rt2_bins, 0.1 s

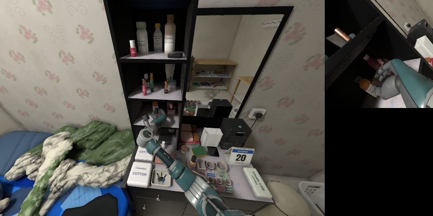R 696 -141 567, 100 -1 -6, -1 -100 1, 16, tips 15 29 124, 24 59 125, 6 60 125, -10 42 56, -22 42 51. Base. Head -15 34. Camera 139 -25 977, 80 -21 -56, -26 -97 0

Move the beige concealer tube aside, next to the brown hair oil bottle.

0 128 128 127 128 130 129 251 128 128 128 128 128 128 128 128 128 128 128 128 128 128 128 128 128 128 128 128
